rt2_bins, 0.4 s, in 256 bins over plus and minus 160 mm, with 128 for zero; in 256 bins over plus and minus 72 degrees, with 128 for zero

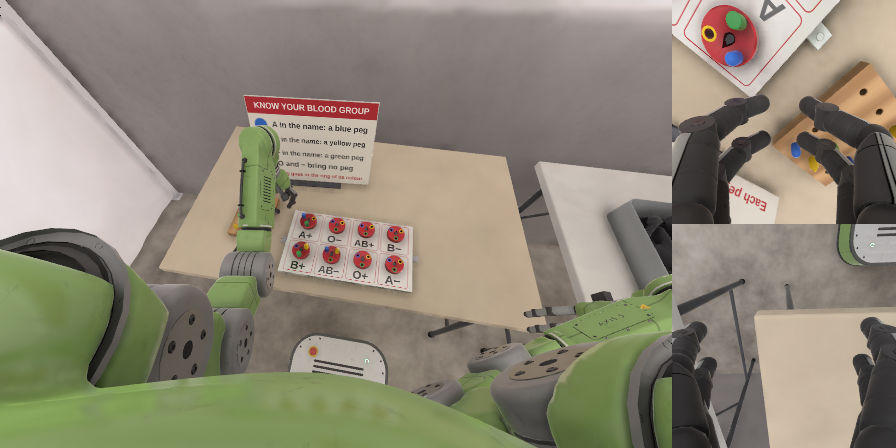R 270 -527 110, 0 0 -100, 1 100 0, 126, tips 18 -74 147, 18 74 147, -18 74 147, -18 -74 147. L 525 263 94, -1 -1 -100, -66 75 0, 25, tips 18 20 146, 18 -20 147, -18 -20 147, -18 20 146. Base. Camera 97 10 762, 49 8 -87, 16 -99 0

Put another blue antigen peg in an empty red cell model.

0 128 128 128 128 128 128 0 128 128 128 128 128 128 128 128 128 128 128 128 149 165 109 128 128 128 205 128 128 128 128 128 128 128 128 128 128 128 128 128 128 128
